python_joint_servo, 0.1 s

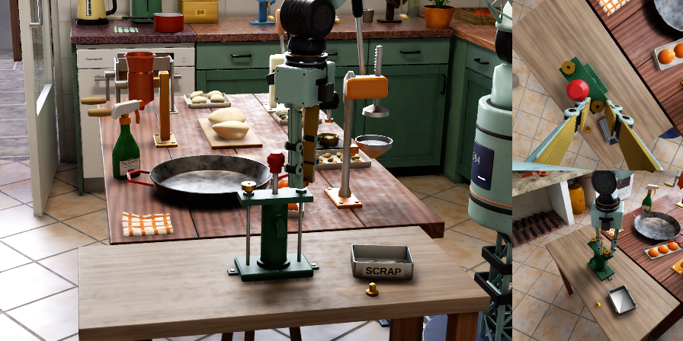R joints -31 44 91 0 45 74, 763 433 984, 0 0 -100, -69 -72 0, 38. Torso joints 160. Camera 1190 2127 1562, -18 -93 -31, -98 18 1
arm.servo_j([-0.534, 0.772, 1.583, -0.002, 0.783, 1.298])
arm.gripper.move(0.038)
torso.move(0.160)

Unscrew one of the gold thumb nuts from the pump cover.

arm.servo_j([-0.534, 0.772, 1.583, -0.001, 0.783, 1.141])
arm.gripper.move(0.012)
